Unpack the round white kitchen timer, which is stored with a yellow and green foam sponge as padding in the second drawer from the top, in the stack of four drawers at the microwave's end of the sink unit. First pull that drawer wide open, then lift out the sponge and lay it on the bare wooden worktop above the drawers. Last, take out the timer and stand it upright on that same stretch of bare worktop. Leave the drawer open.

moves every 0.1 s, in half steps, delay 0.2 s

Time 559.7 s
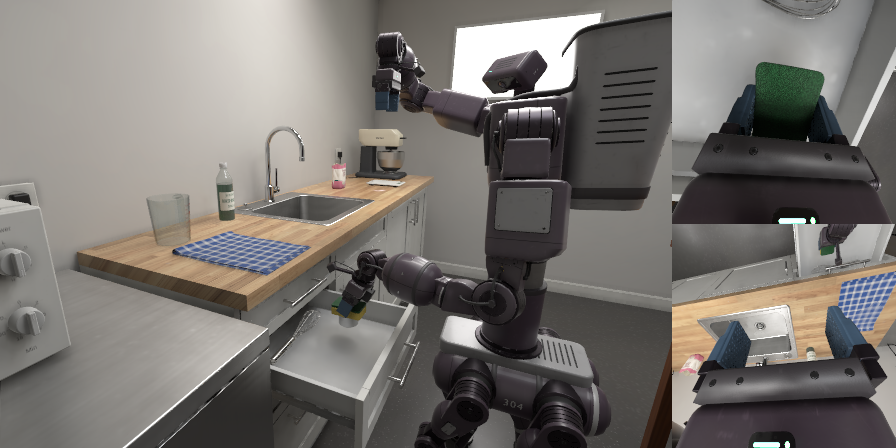C516 R541489528500600500456499410094e578473601 L512637488462591519544500590061e594597422

hold
hold
R499504502498502499486e505496505 L501490502
R499508504495506497500e510494511 L501480504498498499500
R499516510491508495500e516494519 L499466510499498498500
R496524514487512494500e522494527 L500452515499500498500
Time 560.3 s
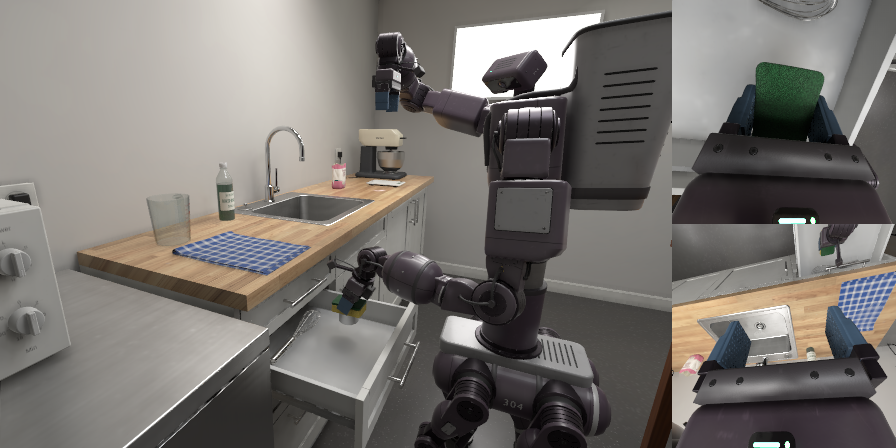C516 R541489528500600499456499410094e579473602 L512635488462591519544500590061e594597422

R495532519482516491500e524504533 L502436517499500498500
R494536521478520488500e521524537 L503424521497500495500e467496514
R493540525476522487500e519540538 L500416523497500495500
R493542525475522487500 L500412523497500495500
R493542525475522487500 L502412523498500493500
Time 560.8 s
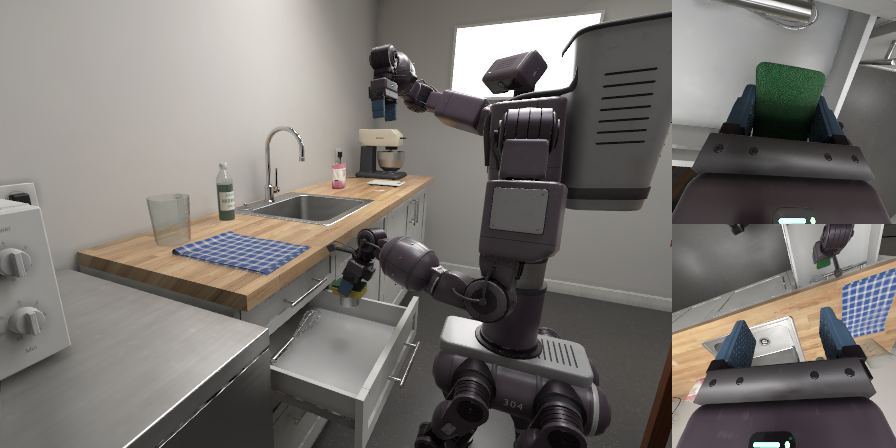C516 R540497533507598482442490419080e585477611 L512618493465592517544500590061e586596426

R491540525474522489500 L501410525497498495500
R491540525474522489500 L501412525497498495500
R493540525476522487500e523562531 L502414523497500495500
R492534521480518490500e517554521 L501430521499500496500
R494526515486512492500 L498450516
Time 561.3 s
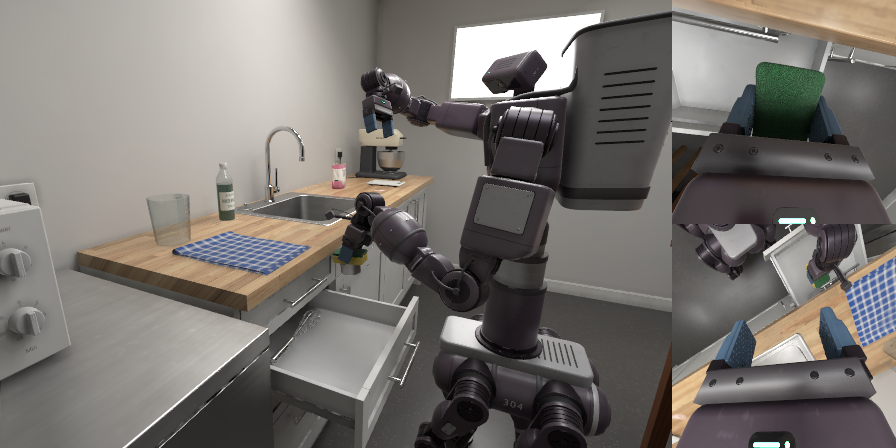C516 R538507539511591459427480435080e590488619 L512597498469594515543500590061e577595434

R497520512487512494500 L494458515501500498500e448478500
R496522514485512494500 L493456517499500498500e398452456
R491530518482516491500 L484446527497500495500e360420444
R490538522478520488500 L476436535498500493500e358402466
R491538527475522487500 L468432543498498493500e380404501
